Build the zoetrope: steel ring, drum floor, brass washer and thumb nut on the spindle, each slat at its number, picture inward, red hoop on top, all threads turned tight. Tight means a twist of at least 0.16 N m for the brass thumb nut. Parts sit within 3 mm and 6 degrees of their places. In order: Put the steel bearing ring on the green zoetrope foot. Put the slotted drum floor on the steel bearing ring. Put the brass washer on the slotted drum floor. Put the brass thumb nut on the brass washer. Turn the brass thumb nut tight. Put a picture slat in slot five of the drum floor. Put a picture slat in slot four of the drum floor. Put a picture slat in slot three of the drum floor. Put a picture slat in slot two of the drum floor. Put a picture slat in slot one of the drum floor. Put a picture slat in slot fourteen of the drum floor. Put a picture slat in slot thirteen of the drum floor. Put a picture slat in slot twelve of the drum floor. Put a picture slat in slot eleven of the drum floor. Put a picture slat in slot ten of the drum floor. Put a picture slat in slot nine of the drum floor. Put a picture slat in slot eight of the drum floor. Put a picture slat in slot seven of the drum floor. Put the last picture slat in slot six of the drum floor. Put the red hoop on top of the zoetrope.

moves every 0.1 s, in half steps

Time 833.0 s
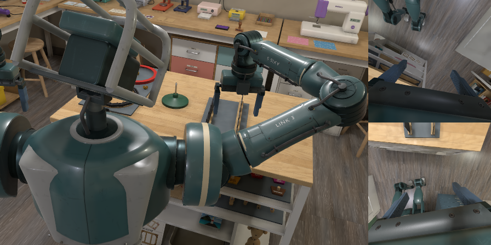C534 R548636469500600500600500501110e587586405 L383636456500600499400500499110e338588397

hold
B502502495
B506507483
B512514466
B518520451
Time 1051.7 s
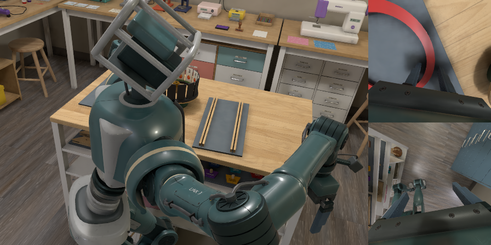C534 R578651389500600500529500404110e527600334 L465709650500600500554500416042e445640579

hold
L500500500500500500460
L500500500500500500460
L500500500500502500460
hold
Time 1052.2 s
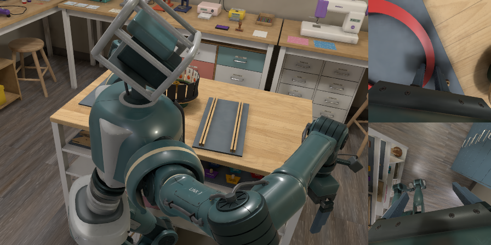C534 R578651389500600500529500404110e527600334 L465709650500600500553500415019e445640579

hold
hold
hold
hold
L502490500
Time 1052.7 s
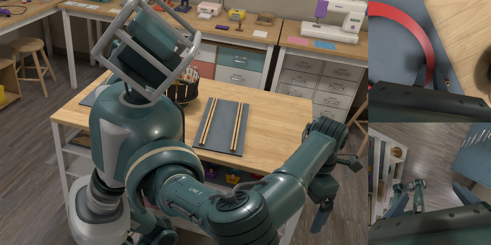C534 R578651389500600500529500404110e527600334 L465709650500600500553500415018e445640579

L502478500
L503458495
L508436489
L517418479
L526406470
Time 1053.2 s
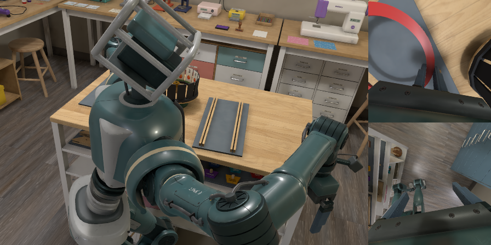C534 R578651389500600500529499404110e527600334 L468693647500600501553501415018e440637577

L530402461
L535404454
L541416449498502500500e489502496
L548430444
L557454435
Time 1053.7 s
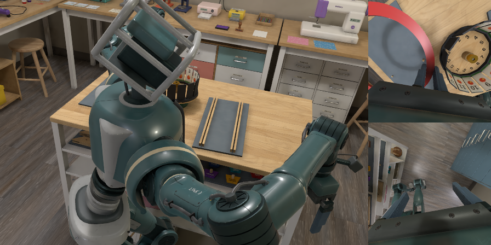C534 R578651389500600499529499404110e527600334 L479670633500600501553501415018e436635575

L563474426
L570490418498502500500
L574500414
L573502412498502498500
L575502412
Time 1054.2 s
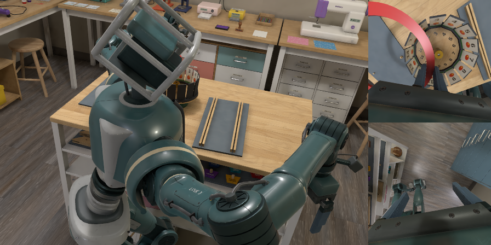C534 R578651389500600500529499404110e527600334 L498668611500600500552501415018e435634575

L575502412498502498500
L574504414
L567508423500502500500
L555512437
L534516458
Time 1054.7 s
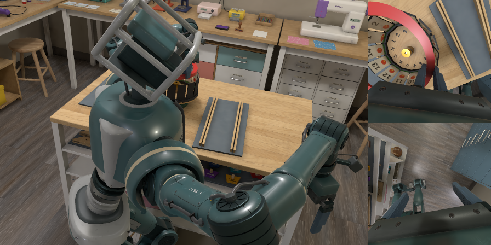C534 R578651389500600500529500404110e527600334 L515670591500600501551501414018e443636578

L519516477
hold
L502502498
hold
L500500500
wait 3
L509506505503500506500
